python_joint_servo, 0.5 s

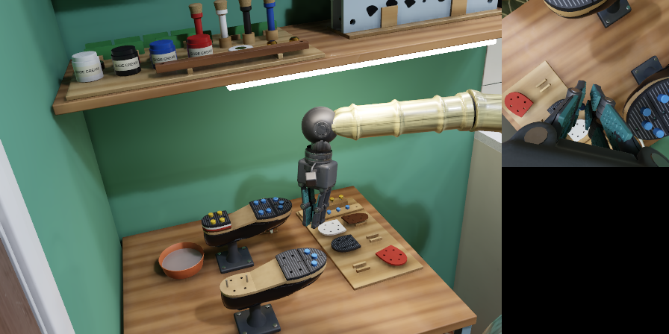R joints 116 20 80 94 -56 -82 -58, 681 110 141, -12 16 -98, 79 61 0, 11. Torso joints 401. Base. Camera -201 464 792, 86 -20 -46, -28 -96 -10
arm.servo_j([2.032, 0.355, 1.398, 1.635, -0.970, -1.435, -1.010])
arm.gripper.move(0.011)
torso.move(0.401)
base.move(0.000, 0.000, 0.000)

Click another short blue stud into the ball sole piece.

arm.servo_j([2.118, 0.274, 1.469, 1.709, -0.886, -1.421, -0.843])
arm.gripper.move(0.000)
